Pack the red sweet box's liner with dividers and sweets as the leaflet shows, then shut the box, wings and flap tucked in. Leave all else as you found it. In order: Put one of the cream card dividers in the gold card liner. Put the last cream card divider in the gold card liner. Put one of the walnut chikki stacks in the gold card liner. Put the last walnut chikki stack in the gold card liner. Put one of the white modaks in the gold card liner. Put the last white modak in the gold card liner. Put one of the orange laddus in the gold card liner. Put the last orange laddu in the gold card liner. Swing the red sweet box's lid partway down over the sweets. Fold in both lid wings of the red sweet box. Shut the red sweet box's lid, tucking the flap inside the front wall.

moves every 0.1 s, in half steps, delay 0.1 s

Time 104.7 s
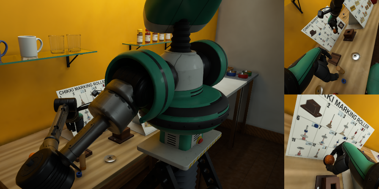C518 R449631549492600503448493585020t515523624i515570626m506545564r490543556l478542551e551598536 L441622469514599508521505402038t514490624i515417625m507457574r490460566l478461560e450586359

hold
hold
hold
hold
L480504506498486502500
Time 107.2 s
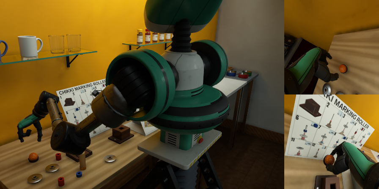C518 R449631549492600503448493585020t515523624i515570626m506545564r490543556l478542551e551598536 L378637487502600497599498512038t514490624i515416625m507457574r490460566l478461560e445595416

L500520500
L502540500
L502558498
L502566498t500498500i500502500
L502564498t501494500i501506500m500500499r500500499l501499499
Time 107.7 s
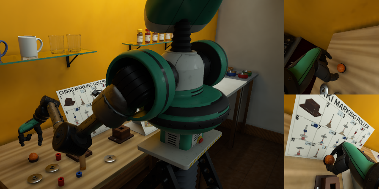C518 R449632549492600503448493585020t515523624i515570626m506545564r490543556l478542551e551598536 L378644487502600497599498512038t514490624i515416625m507457574r490460566l478461560e446597417

L502554500t500497500i500503500m500500501r500500501
L500540500t500497500i500503500m499500500r500500501
L502528500t500493500i500507500m500500498r500500498l500500499
L500514498t500497500i500505500m500499500r500500499l500501501
L500506500t500496500i500504500m500500501r500500501
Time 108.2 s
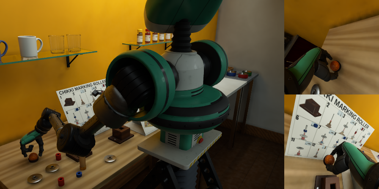C518 R449632549492600503448493585020t515523624i515570626m506545564r490543556l478542551e551598536 L378657486502600497599498512030t515484624i515422625m506457573r490460566l479460559e449598419

Lt500496500i500504500r500500501l500500501
L500502500
Lt500496500i500504500
Lt500501500i500501500
Lt500495499i500504499m500500499l500500499
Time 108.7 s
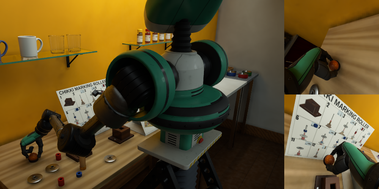C518 R449632549492600503448493585020t515523624i515570626m506545564r490543556l478542551e551598536 L378658487502600498599498512022t515479625i515428625m506457574r490460566l479461560e449598419

Lt501489498i501510498m500500497r500500497l500500497
Lt501485497i501514497l501500497
Lm500500497r500500497
R502494498500498500500 L500498500t501485497m500500497r500500497l501499498
R512474492500490500500 L500486500i502513497m500500497l501500498e491496494
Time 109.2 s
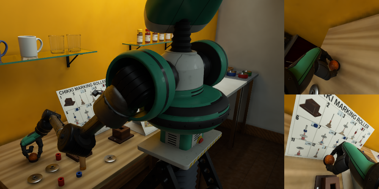C518 R449631549492600503448493585020t515523624i515570626m506545564r490543556l478542551e551598536 L378658486502600497599498512019t515477624i515430625m506457571r490460563l479461557e449598419

R522448484498480502500 L500470500m500500497r500500497l500500498
R531424478498472502500 L500444500t501486497m500500497r500500497l500500498
R538408473498466502500 L502426498
R543400470497462504500 L504412491m500500497r500499497l500499498
R543398468497460504500e542458535 L506412479
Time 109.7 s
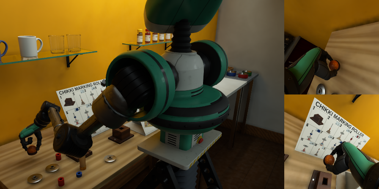C518 R456616544491600500431494572020t515523624i515570626m506545564r490543556l478542551e558594541 L378646486502600498599498512019t515477624i515430625m506457566r490460559l479460553e447597416

R543398468496460501500 L513424456
R541400469496462501500 L518442430m500499498r499499499l500499499
R536414472496466501500 L524460409
R529430477498472502500 L527468397
R517458487498484500500 L529474394t502486497r500498499e509502394
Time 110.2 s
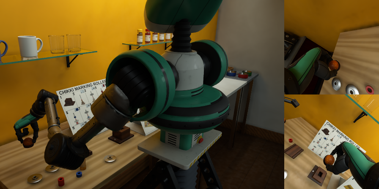C518 R467593536490599495412494547020t515523624i515570626m506545564r490543556l478542551e567585548 L382630471502600498599499512020t515477624i515430625m506456563r490459557l478459552e445598402

R507482495 L528474391
R500496500 L527474393
L527474397
L524476411
L520480429
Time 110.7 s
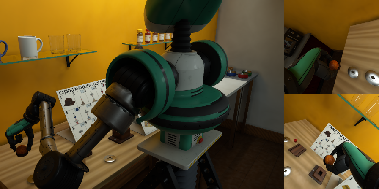C518 R468589535491599494410495543020t515523624i515570626m506545564r490543556l478542551e568583549 L389623444502600498599499512020t515477624i515430625m506455563r490457556l478458551e450597376

L512490458
hold
hold
L498500502498500500500
hold
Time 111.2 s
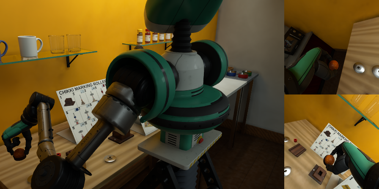C518 R468589535491599494410495543020t515523624i515570626m506545564r490543556l478542551e567583549 L391622437502600497599498512020t515477624i515430625m506455563r490457556l478458551e452595367

L500498498
B500498500
B499495500
B499492500
B499489500
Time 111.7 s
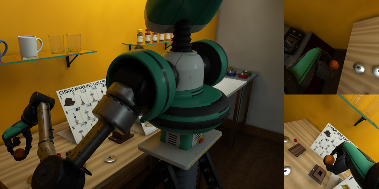C518 R469589535491599494410495543020t515523624i515570626m506545564r490543556l478542551e568583550 L392622437502600497599498512020t515477624i515430625m506455563r490457556l478458551e453595367

B498485500
B497481500
B497478500
B497476500
B496472500
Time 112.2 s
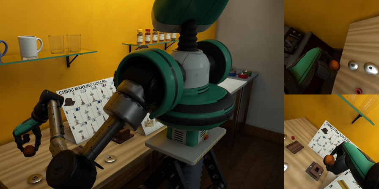C518 R477589543491599494410495543020t515523624i515570626m506545564r490543556l478542551e576583557 L399622444502600497599498512020t515477624i515430625m506455563r490457556l478458551e461595375

B496469500
B496466500
B495463500
B495460500
B494458500
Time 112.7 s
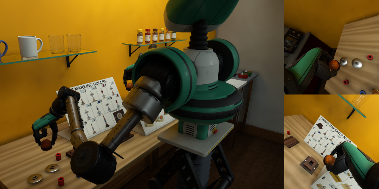C518 R488589554491599494410495543020t515523624i515570626m506545564r490543556l478542551e586583567 L411622456502600497599498512020t515477624i515430625m506455563r490457556l478458551e470595384

B494455500
B494452500
B494451500
Rt500515497i502484496m500500499r499500499 B493449499
B493447499
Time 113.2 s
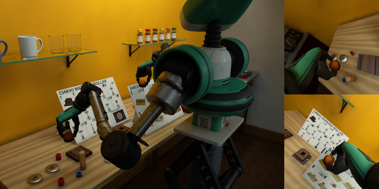C518 R507589573491599494410495543020t515523624i515570626m506545563r490543556l478542551e606583587 L430622475502600497599498512020t515477624i515430625m506455563r490457556l478458551e491595405

B493445500
B492443500
B492441500
B492441500
B492440500
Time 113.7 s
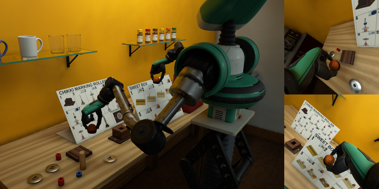C518 R528589594491599494410495543020t514523624i515569626m506545563r489543556l478542551e627583608 L451621495502600497599498512020t515477624i515430625m506455563r490457556l478458551e512595425

L500500500 B492439500
B492438500
B492438500
B492437500
B492438500
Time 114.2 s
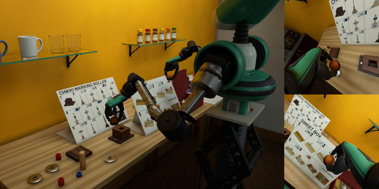C518 R549589614491599494410495543020t514523624i515569626m506545563r489543556l478542551e646583626 L472622515502600497599498512020t515477624i515430625m506455563r490457556l478458551e530595443

B492438500
B492438500
B492438500
B492439500
B492440500
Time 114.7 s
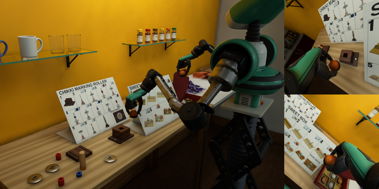C518 R572589636491599494410495543020t514523624i515569626m506545563r489543556l478542551e669583648 L494622538502600497599498512020t515477624i515430625m506455563r490457556l478458551e553595466

B492442500
B492443499
B493444499
B493446500
Rt502515497i502485496 B493448500
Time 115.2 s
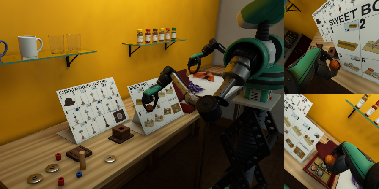C518 R595589659491599494410495544020t514523624i515569626m506545563r489543556l478542551e694583673 L518621561502600497599498512020t515477624i515430625m506455563r490457556l478458551e579595491

B493449500
B494451500
B494454500
B494457500
B495459500
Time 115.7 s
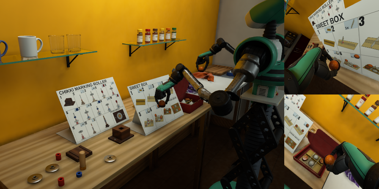C518 R613589676491599494410495544020t515522625i515569626m506545563r489543556l478542551e712583690 L536621578502600497599498512020t515477624i515430625m506455563r490457556l478458551e596595508

B495462500
B495464500
B495467500
B496470500
B497474500
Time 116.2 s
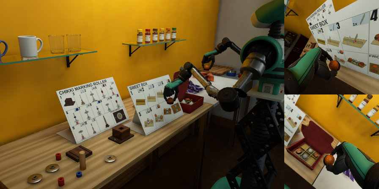C518 R625589688491599494410495544020t515522625i515569626m506545563r489543556l478542551e723583701 L547621590502600497599498512020t515477624i515430625m506455563r490457556l478458551e607595518

B497477500
B498480500
B498484500
B498487500
B498490500
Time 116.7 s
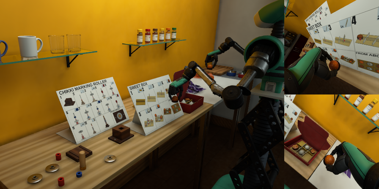C518 R633589696491599494410495544020t515522625i515569626m506545563r489543556l478542551e732583710 L555621598502600497599498512020t515477624i515430625m506455563r490457556l478458551e616595527

B499494500
hold
hold
hold
hold
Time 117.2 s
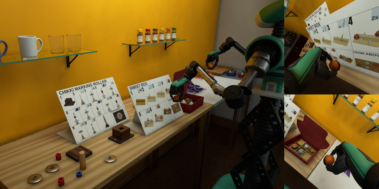C518 R634589697491599494410495544020t515522625i515569626m506545563r489543556l478542551e733583711 L556622598502600497599498512020t515477624i515430625m506455563r490457556l478458551e617595528

hold
hold
L512500523
L523502547
L535504572500498500500
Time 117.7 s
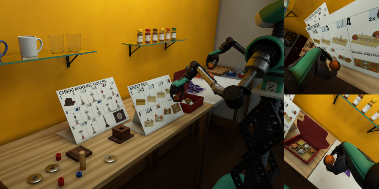C518 R634589696491599494410495544020t515522625i515569626m506545563r489543556l478542551e733583711 L559622603502600497599498512020t515477624i515430625m506455563r490457556l478458551e617596532

L540504587
L544504594500498500500
L546502597500498500500
L546502595
L546504595502498500500
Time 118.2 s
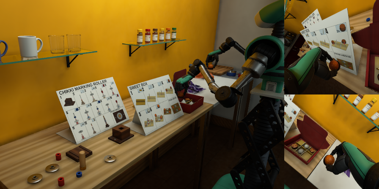C518 R634589697491599494410495544020t515522625i515569626m506545563r489543556l478542551e733583711 L570623626502600497599498513020t515477624i515430625m506455563r490457556l478458551e615602553

L544504594e501504586
L544504596502498500500e503500586
L541506594500498500500
L533512590500498498500
L515524580500496498500
